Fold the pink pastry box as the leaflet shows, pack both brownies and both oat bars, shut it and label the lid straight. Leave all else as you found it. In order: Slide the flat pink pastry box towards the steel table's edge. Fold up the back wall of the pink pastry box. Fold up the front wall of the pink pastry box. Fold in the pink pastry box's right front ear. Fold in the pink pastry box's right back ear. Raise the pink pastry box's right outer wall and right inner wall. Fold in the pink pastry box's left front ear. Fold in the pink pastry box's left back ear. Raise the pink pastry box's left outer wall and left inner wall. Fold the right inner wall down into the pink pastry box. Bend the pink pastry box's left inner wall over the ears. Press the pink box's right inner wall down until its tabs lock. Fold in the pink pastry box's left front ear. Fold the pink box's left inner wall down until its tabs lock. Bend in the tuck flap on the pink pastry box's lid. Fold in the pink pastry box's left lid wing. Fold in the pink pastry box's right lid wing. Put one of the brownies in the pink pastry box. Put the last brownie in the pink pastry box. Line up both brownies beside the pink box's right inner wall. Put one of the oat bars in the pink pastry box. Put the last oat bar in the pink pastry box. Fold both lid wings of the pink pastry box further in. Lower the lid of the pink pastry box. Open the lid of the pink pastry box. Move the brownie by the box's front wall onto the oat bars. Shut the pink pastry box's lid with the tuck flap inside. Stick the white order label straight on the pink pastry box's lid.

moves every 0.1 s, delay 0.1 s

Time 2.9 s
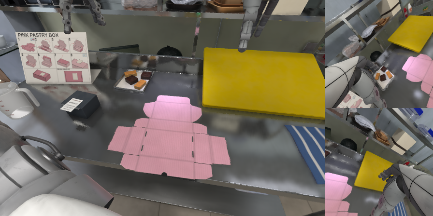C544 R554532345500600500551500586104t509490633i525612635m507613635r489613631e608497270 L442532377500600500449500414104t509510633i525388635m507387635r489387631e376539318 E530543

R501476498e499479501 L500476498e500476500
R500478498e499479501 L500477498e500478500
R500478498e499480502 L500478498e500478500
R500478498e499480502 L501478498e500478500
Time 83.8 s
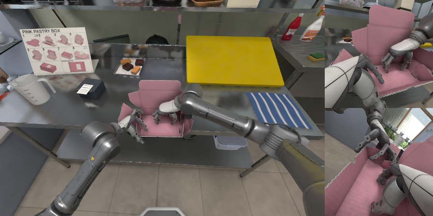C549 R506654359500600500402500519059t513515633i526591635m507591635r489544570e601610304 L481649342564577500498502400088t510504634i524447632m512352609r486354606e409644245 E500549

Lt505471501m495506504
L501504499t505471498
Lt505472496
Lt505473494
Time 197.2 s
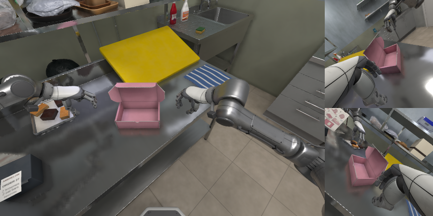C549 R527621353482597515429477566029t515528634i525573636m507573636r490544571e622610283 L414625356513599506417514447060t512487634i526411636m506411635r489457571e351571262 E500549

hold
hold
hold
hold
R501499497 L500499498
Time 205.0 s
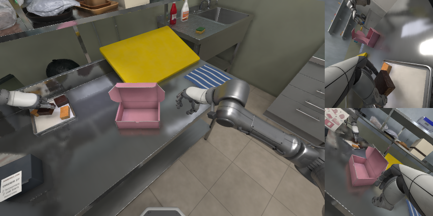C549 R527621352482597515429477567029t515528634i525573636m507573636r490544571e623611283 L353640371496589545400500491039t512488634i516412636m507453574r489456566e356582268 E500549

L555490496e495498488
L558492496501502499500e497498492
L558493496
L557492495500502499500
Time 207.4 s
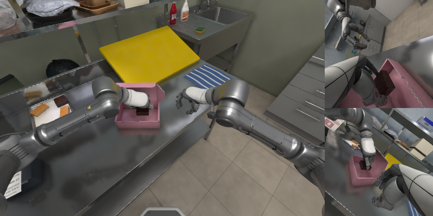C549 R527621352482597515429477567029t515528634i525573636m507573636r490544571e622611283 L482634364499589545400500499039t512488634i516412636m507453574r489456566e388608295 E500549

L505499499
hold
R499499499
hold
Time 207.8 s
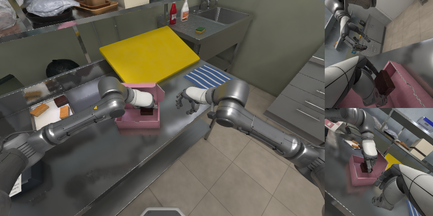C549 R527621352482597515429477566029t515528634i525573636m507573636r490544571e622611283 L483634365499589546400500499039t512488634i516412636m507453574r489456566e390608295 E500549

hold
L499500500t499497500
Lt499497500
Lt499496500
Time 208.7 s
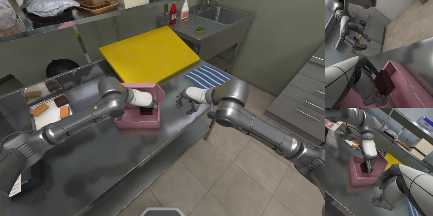C549 R527621352482597515429477566029t515528634i525573636m507573636r490544571e622611283 L483634365500589546400500499039t512488634i516412636m507453574r489456566e389608295 E500549

L499510524500501500500t499496500e511500509
L499514519t499496500e509502506
L500520509t499496499
L500525502t499496499
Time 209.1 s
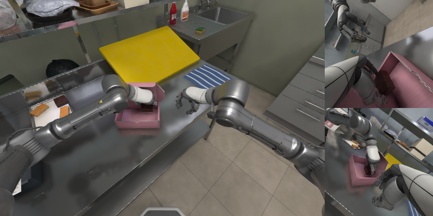C549 R527621352482597515429477567029t515528634i525573636m507573636r490544571e622610283 L483639374500589545400500500039t512488634i516413636m507453574r489456566e392608298 E500549

L500525500t499496500i501503500
L499523500t499496500
L500518499t499496500
L500512499t499496500i500504500
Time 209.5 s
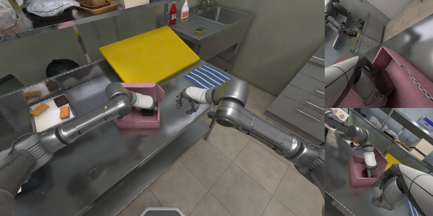C549 R527621352482597515429477566029t515528634i525573636m507573636r490544571e622611283 L483650375500589545400500500039t512488634i517413636m507453574r489456566e394612296 E500549

L500505503t499496500
L500502506t499496499
Lt499496499
Lt499496500
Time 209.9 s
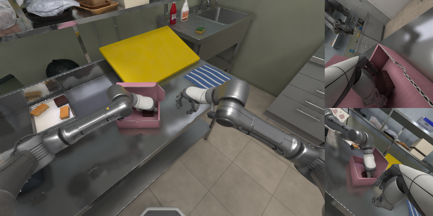C549 R527621352482597515429477566029t515528634i525573636m507573636r490544571e622611283 L483652377500589546400500500039t512488634i517413636m507453574r489456566e396613296 E500549

L499499500t499496500
Lt499496500
Lt499496500
Lt499496500
Lt500498500i500502500
Lt500499500i500501500
Lt500501500i500499500
hold
Lt500501500i500499500
Lt500501500i500499500
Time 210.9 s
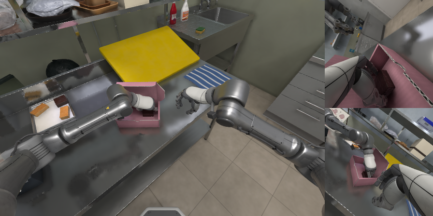C549 R527621352482597515429477566029t515528634i525573636m507573636r490544571e622611283 L483652377500589546400500500041t512489634i517411636m507453574r489456566e396613296 E500549

L500493497t500501500
L500481493
L500469488
L500464481i500499500m500500501r500500501
L493468477i500498500m500500503r500501503
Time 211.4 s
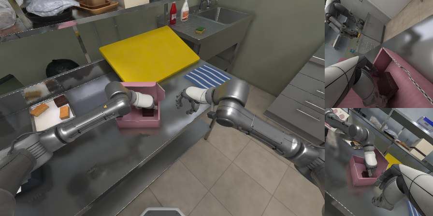C549 R527621352482597515429477566029t515528634i525573636m507573636r490544571e622611283 L483645375500589546400500500042t512490634i517410636m507453574r489456566e394611296 E500549

L479475476m500500505r500501504
L464483479
L452489483m500500503r500500502
L445491487e461479471
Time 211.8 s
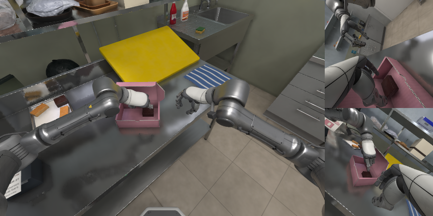C549 R526621352482597515429477566029t515528634i525573636m507573636r490544571e622611283 L475635366500589546400500500043t512490634i516409636m507453578r489457570e384606292 E500549

L444492488r500500501
L444493489499499500500
L444494493499498500500
L444495499499496500500
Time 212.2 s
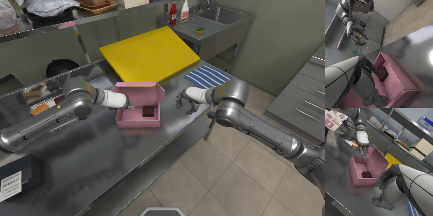C549 R527621352482597515429477566029t515528634i525573636m507573636r490544571e622611283 L450631361500589546400501499043t512490634i516409636m507453580r489457571e364594276 E500549

L445498506498494500500
L445501512497492500500
L446502516496491499500
L446503518496489499500
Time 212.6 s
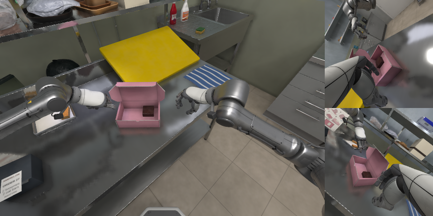C549 R527621352482597515429477566029t515528634i525573636m507573636r490544571e622611283 L430631364497590544400501492043t512490634i516409636m507453580r489457571e358586270 E500549

L446504521496488499500
L446505522495488499500
L447505524495488499500
L448506524496487499500
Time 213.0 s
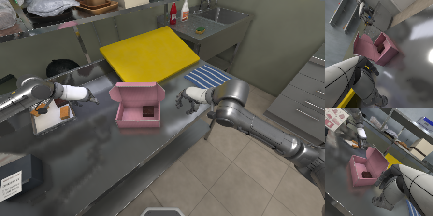C549 R527621352482597515429477566029t515528634i525573636m507573636r490544571e622611283 L407633372493593537403502476043t512490634i516409636m507453580r489457571e356582268 E500549

L448507524496487499500
L448506524496488499500
L448505525496488500500
L449506525496487500500
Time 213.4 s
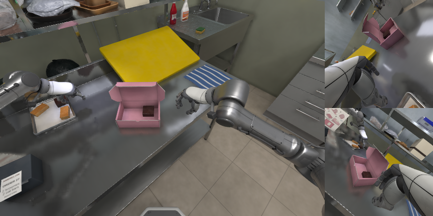C549 R527621352482597515429477566029t515528634i525573636m507573636r490544571e622611283 L385636382490595529409503459043t512490634i516409636m507453580r489457571e358582273 E500549

L448506525496487500500
L449506524496487500500
L449505524496488500500
L458505520496490500500
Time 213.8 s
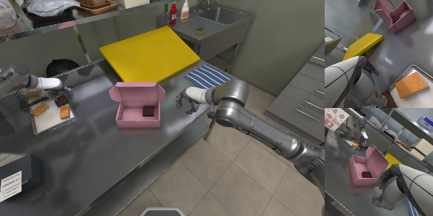C549 R527621352482597515429477566029t515528634i525573636m507573636r490544571e622611283 L363640392488597521417502444043t512490634i516409636m507453580r489457571e365582285 E500549

L479502511
L495499502
L501498498500499502500
hold
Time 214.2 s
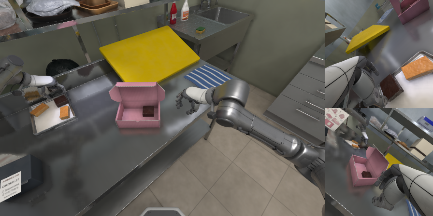C549 R527621352482597515429477567029t515528634i525573636m507573636r490544571e622611282 L352641397487598516422500437043t512490634i516409636m507453580r489457571e372579297 E500549

hold
L502506498500498500500t500504500i500496500
L501513497500496500500
L501517496500496500500
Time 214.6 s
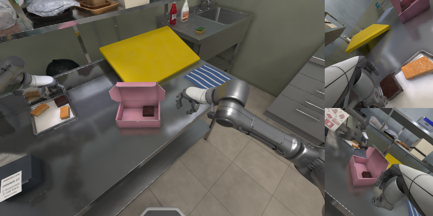C549 R527621352482597515429477567029t515528634i525573636m507573636r490544571e622611283 L352643397486598516424500435046t512492634i516406636m507453580r489457571e372581296 E500549

L501515497
L502514498
L502513499
L502507499
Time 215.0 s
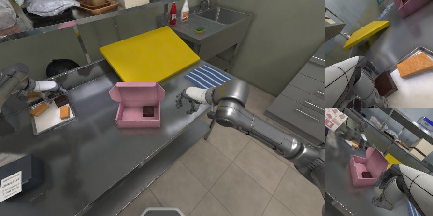C549 R527621352482597515429477566029t515528634i525573636m507573636r490544571e622611283 L352650397486598515426500433048t511493634i516405636m507453580r489457571e374584297 E500549

hold
L501498498
hold
hold
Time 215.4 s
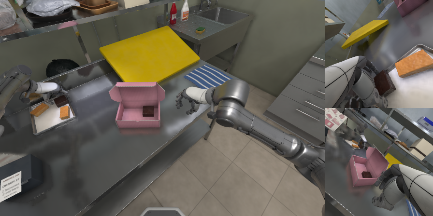C549 R527621352482597515429477566029t515528634i525573636m507573636r490544571e622611283 L352652397486598515426500433048t511493634i516405636m507453580r489457571e374584297 E500549

Lt501497500i500503500
hold
Lt501497500
L501498498t501497500i500503500
Lt501497500i500503500
Lt501497500i500503500
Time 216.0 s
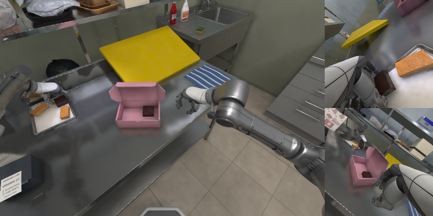C549 R527621352482597515429477566029t515528634i525573636m507573636r490544571e622611283 L352652397486598515426500433043t512490634i516408636m507453580r489457571e374584297 E500549

Lt501497500i500504500
Lt500502500i500499500
Lt500498500i500503500m500500499r500500499
Lt500497500m500500497r500500497
Lt500497500m500500496
Lt500497500r500500497
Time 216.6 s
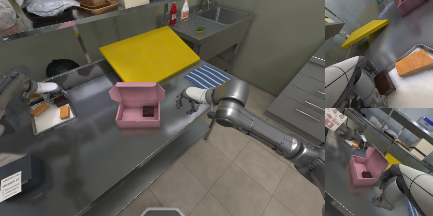C549 R527621352482597515429477566029t515528634i525573636m507573636r490544571e622611283 L352652397486598515426500433040t512488634i516411636m507453578r489457569e374584297 E500549

Lt500497500i500503500m500500497r500499498
Lt500497500r500499498
Lt500497500
Lt500497500
Lt500497500
Lt500497500
Lt500497500
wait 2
L502497498
L502492498
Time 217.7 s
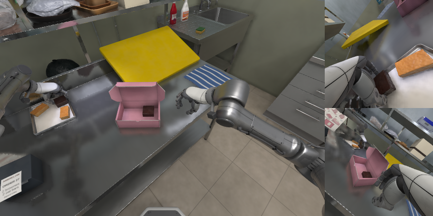C549 R527621352482597515429477566029t515528634i525573636m507573636r490544571e622611283 L352652397486598515426500433039t512487634i516411636m507453574r489456566e374584297 E500549

L501485498
L502476498
L504470497
L514471493501503500500e485490486
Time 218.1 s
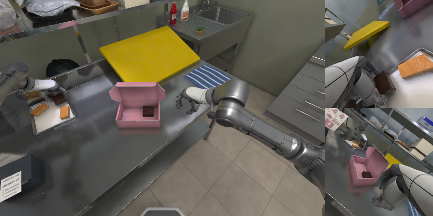C549 R527621352482597515429477566029t515528634i525573636m507573636r490544571e622611283 L352645397486598515426500433039t512487634i516411636m507453574r489456566e372583295 E500549

L526478488501505500500e483495480
L539486482500507500500
L549490478500509500500
L554492476500510499500
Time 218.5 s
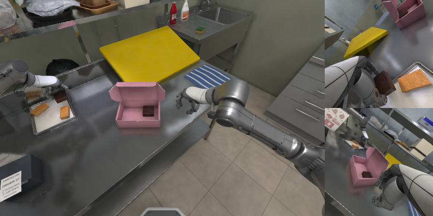C549 R527621352482597515429477566029t515528634i525573636m507573636r490544571e623611283 L364638392486598517421499439039t512487634i516411636m507453574r489456566e364580286 E500549

L554493475500510499500
L553493476500510499500
L554493476500511499500t499497500
L554493476499511499500t499497500e497499494
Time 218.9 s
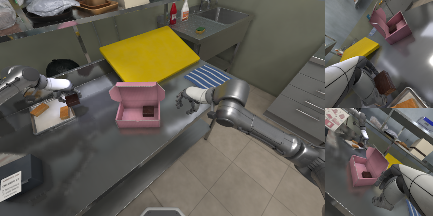C549 R527621352482597515429477566029t515528634i525573636m507573636r490544571e622611283 L388635381489598519412499452039t512487634i516411636m507453574r489456566e359581275 E500549

L554493476499510499500t499497500e498498497
L554493477500510499500t499497499i500503499
L555493477500511499500t499497499
L555493478500511499500t499497500i500504500
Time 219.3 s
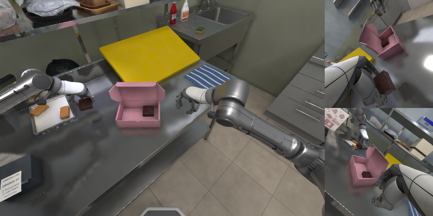C549 R527621352482597515429477566029t515528634i525573636m507573636r490544571e622611283 L407633373491598520407499463039t512487634i516412635m507453574r489456566e358580274 E500549

L555494479500510499500t499496500
L554495481500510500500t499496500
L554495483500510500500t499496500
L553496485499509499500t499496500
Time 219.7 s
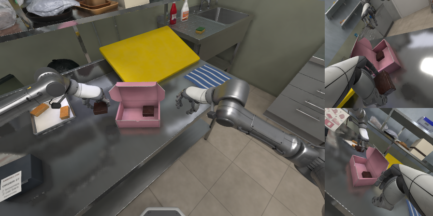C549 R527621352482597515429477566029t515528634i525573636m507573636r490544571e622611283 L432631364495598521402499479038t512487634i516412636m507453574r489456566e361584278 E500549

L551498488499508499500t499496500
L550500492500507500500t499496500
L549502496500506500500t499496500
L548502498500505499500t499496500
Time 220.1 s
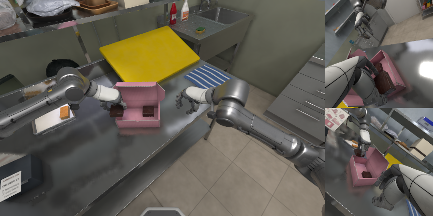C549 R527621352482597515429477567029t515528634i525573636m507573636r490544571e622611283 L450631361497598521401499488038t512487634i516412636m507453574r489456566e367588285 E500549

L547502499500505499500t499496499
L546503499500504499500t499496499
L546503499501504500500t499496500
L546502499501504500500t499496500
